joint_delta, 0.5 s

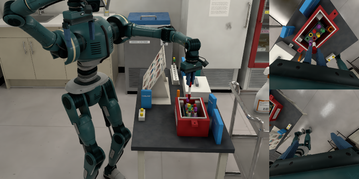R joints -6 132 37 92 -44 109 -153, 345 -335 571, 0 0 -100, 0 -100 0, 110. L joints 86 25 -81 63 -97 95 13, 588 172 253, 1 0 -100, -43 -90 0, 15. Torso joints 459. Base. Camera 1162 -1008 880, -56 69 -46, 78 62 -2

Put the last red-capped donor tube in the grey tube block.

L475498491497490477499494 B500500500
